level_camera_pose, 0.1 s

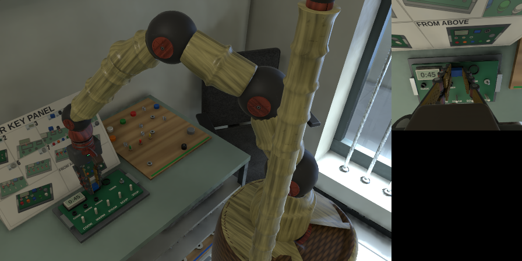R -321 892 807, 1 100 0, 70 0 72, 27. Base. Camera 946, 1 63 78, 100 -2 0
R420723452501600500570500572027 B500500500

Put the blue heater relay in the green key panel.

R420723452501600500570500572042
